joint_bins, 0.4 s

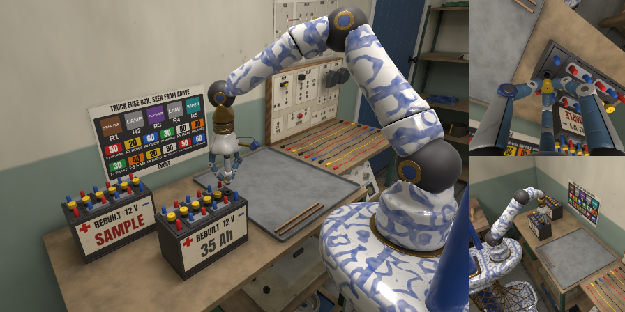R joints 12 39 46 98 -33 57 -45, 510 169 218, 0 0 -100, -1 100 0, 17, tips 0 -16 146, 15 9 146, -13 9 146. Torso joints 592. Base. Camera -104 615 666, 71 -55 -45, -63 -77 -4

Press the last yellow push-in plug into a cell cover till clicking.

122 144 126 117 122 139 130 5 128 128 128 128 128 128 128 128 128 128 128 128 128
